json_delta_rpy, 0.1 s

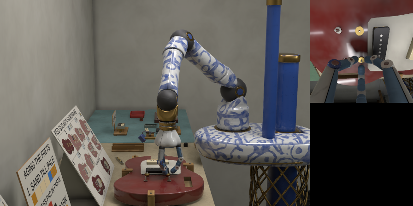R 354 379 77, 0 0 -100, -55 -84 0, 18, tips 0 -17 147, 15 9 147, -15 8 147. Base. Camera 387 1869 600, 1 -98 -19, -100 -1 -1

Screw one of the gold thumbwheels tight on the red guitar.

{"arm": {"position": {"x": 0.4, "y": 0.0, "z": -2.1}, "rotation": {"roll": -0.1, "pitch": -0.1, "yaw": 4.0}}}
